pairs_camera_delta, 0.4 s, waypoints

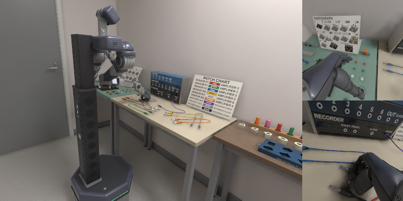R -60 5 1620, -16 74 65, 96 -4 28, 0, tips 18 37 104, 18 59 106, 7 43 68, -10 40 60, -21 40 54. L -347 -329 1760, 30 95 4, -22 11 -97, 96, tips 15 12 123, 21 -106 124, 4 -106 125, -13 -107 122, -28 -104 102. Base. Camera 496, 6 -95 -30

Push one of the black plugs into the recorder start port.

R: position x=+0 y=+0 z=-1 rotation rx=-0.2 ry=-0.1 rz=+0.0 thumb thumb_x=+2 thumb_y=+18 thumb_z=-10 index index_x=+4 index_y=-18 index_z=-10 middle middle_x=+0 middle_y=+0 middle_z=-4 ring ring_x=+0 ring_y=+1 ring_z=-4 little little_x=+0 little_y=+0 little_z=-3 | L: position x=+0 y=+0 z=+0 | base forward=+0 left=+0 turn_left=+0.0
